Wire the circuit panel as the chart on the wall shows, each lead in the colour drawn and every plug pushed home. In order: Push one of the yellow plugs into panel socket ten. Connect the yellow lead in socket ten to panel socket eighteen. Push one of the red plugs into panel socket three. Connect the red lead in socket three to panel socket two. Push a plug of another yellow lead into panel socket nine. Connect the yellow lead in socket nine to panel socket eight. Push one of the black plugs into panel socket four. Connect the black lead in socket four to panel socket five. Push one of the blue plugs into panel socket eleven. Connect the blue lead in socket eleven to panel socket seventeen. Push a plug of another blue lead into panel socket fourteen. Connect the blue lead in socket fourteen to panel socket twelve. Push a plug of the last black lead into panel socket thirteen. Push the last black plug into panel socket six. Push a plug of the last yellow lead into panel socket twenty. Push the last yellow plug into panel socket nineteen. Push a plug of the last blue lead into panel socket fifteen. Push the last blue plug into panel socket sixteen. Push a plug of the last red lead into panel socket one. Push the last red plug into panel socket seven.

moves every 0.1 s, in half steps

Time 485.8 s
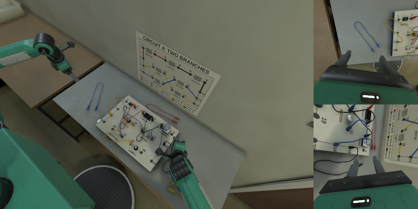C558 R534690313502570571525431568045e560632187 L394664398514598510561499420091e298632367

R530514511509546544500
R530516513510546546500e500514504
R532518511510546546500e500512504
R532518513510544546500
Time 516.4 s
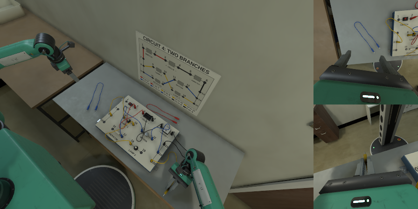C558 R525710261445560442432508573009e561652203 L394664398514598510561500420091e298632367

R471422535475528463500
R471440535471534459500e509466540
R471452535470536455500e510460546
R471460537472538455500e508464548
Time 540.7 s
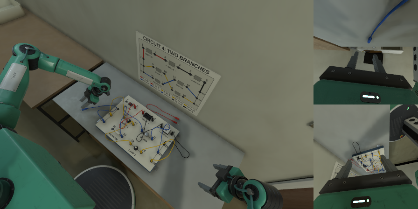C558 R561663271469588535426500433090e549626163 L392710378425559470537499407045e353629393

hold
L498500500
L498508498502500500480
L500522496
L502534496
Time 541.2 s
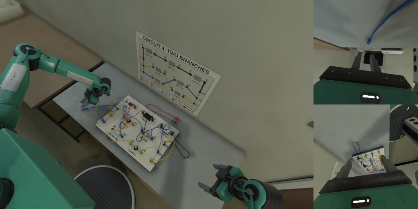C558 R561663271469588535426500433090e549626163 L392712378425559470537500407025e354630393

L504544496
L502542496
L500534498
L498522500
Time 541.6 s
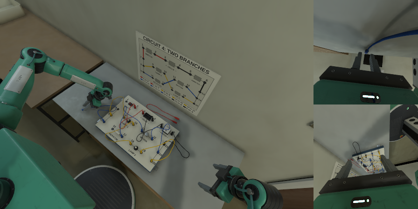C558 R561663271469588535426500433090e549626163 L393721378425559470537500407025e357635393

L498518498
L498512498
L498506500
L498506500502500500475
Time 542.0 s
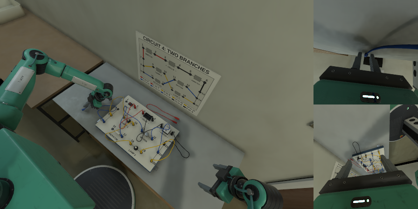C558 R561663271469588535426500433090e549626163 L393723378424558470536500407025e358636393

hold
hold
hold
hold
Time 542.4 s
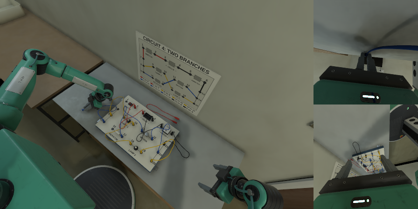C558 R561663271469588535426500433090e549626164 L394723377424558470536500407010e359637393

L494506504502500498500
hold
hold
L502476498
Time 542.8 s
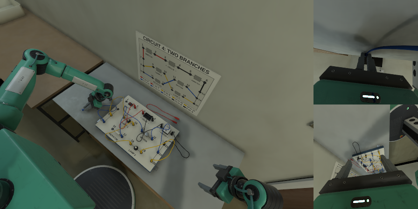C558 R561663271469588535426500433090e549626164 L394723377424558470537500407009e359637393

L510446492504500500500e500466502
L523418481514496500500
L533408471526492499500
L539414469540488495500
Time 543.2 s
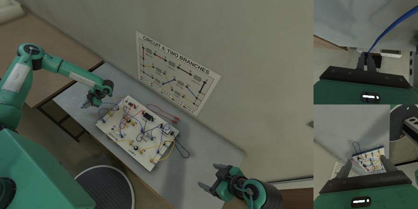C558 R561663271469588535426500433090e549627164 L398709374426562475539509408009e358628393

L541432467548486494500
L543448467552482492500e528454499
L547458466554480488500e538452497
L547468466554480486500
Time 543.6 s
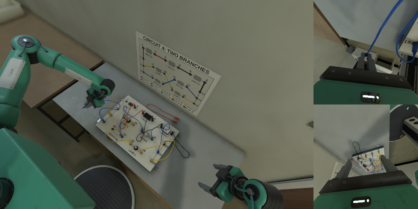C558 R561663271469588535426500433090e549625164 L408697367432573492551538423009e362617392

L549474464552478484500
L551478462549476480500
L553484462549476478500
L553490462547476476500
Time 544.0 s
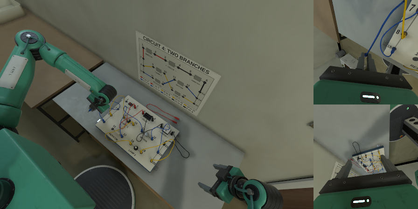C558 R561663271469588535426500433090e549626164 L419692359442581510568555451009e373611391

L555492460547476474500e572470486
L553496462545474470500
L549498464543474469500
L545502466541474467500
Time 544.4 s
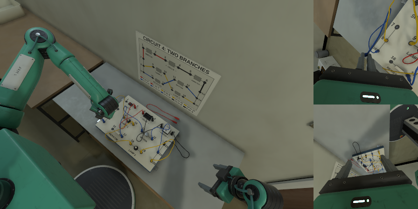C558 R561663271469588535426500433090e549626164 L430691351455585529585550483009e388605388

L545504468541472463500
L543510471539472461500
L539516473537474459500
L535524477533474459500
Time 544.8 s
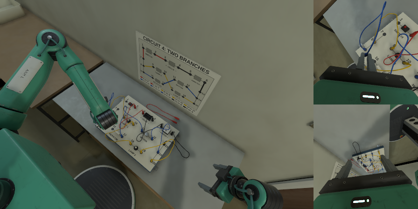C558 R561663271469588535426500433090e549626164 L440694345471584546596526512009e401604383

L531532479531476459500e561516480
L522542485521482469500e553526482
L512546490511490482500
L504530496504496492500
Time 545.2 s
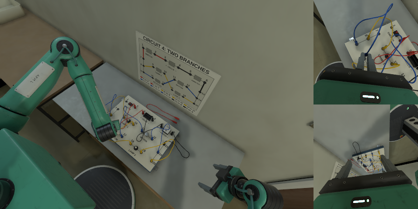C558 R561663271469588535426500433090e549626164 L445702341483581556596501528009e413610379

L498510498
hold
hold
hold
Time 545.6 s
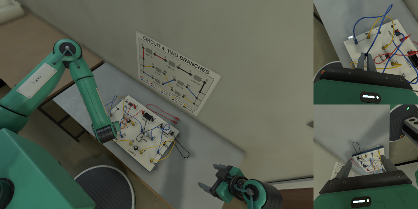C558 R561663271469588535426500433090e549626164 L445703341484581556596500528009e413611379

L498514494
L498526490498500498500
L496526494
L494518504
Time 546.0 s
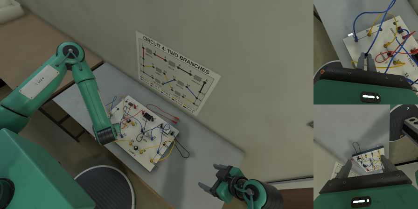C558 R561663271469588535426500433090e549626164 L445707340484582555596500528009e415614379

L494512506
L498508502
L502502496
L506500490
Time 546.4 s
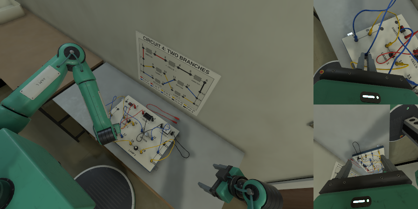C558 R561663271469588535426500433090e549626164 L445710340484582555596500528009e415615379

L511498484
L515498479
L510498486
L500500496
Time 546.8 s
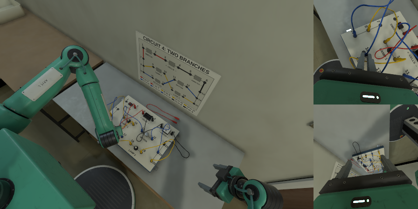C558 R561663271469588535426500433090e549626164 L448709337484582555596500528009e419616377

L488498508
L481498517
L484498515
L494500504
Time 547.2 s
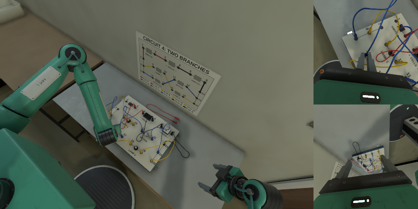C558 R561663271469588535426500433090e549626164 L446710340484582555596500528009e415616379

L500500500
L498502500
L496506500
L496508500
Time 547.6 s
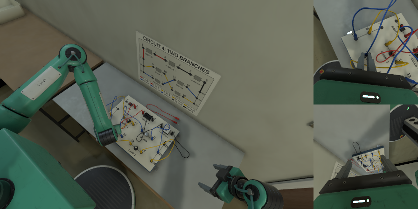C558 R561663271469588535426500433090e549626164 L446710340484582555596500528009e416616379

hold
hold
hold
L498508500502500500500
L500516500504500502500
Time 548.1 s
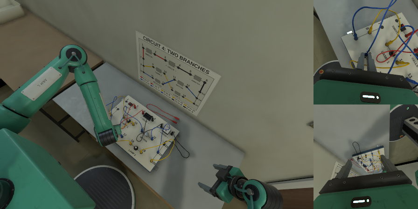C558 R561663271469588535426500433090e549626164 L446711340484581556596500528009e416617379

L500518500
L498518502
L498520502496500496500
L498518504
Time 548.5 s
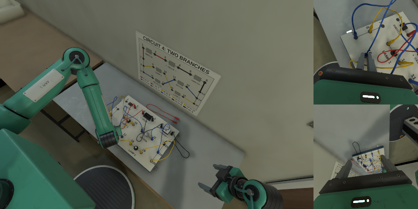C558 R561663271469588535426500433090e549625164 L446714340483580557596500528009e418619378

hold
hold
L498504502498502500500
L500496500500502500500
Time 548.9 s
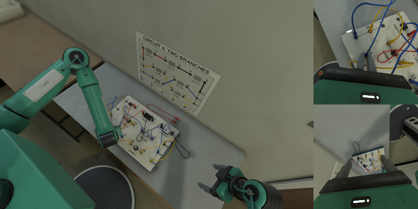C558 R561663271469588535426500433090e550625164 L446714340483581557596501528009e418619378

L500494500
hold
hold
hold
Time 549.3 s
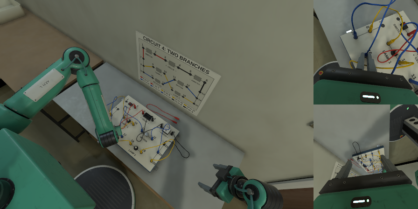C558 R561663271469588535426500433090e549626164 L446714340483581557596501528009e418619378

L498498498502500500513
L498500498500500500500
hold
hold
hold
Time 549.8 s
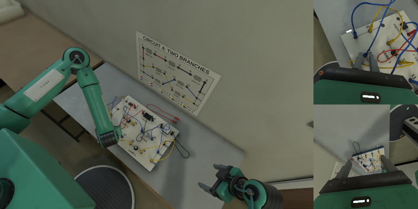C558 R561663271469588535426500433090e549626164 L446714339483581557596501528022e418619378

hold
hold
L501476484
L507448468500500498500
L511422458496498490500
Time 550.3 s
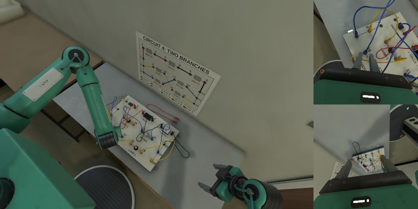C558 R561663271469588535426500433090e549626164 L447707335484581556596500528022e419616377

L511410458487494480500e474444503
L511420472477490467500
L516440489468486455523
L534458507462482453500
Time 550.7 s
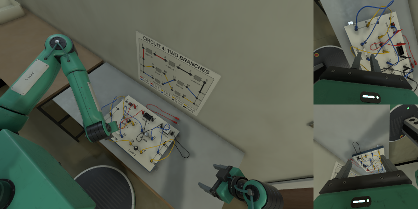C558 R561663271469588535426500433090e549626164 L451692330503592540591481537039e407608382

L555470516460482455500
L579480523461482457500
L593486531461482461500
L605492537463484467500e459546517
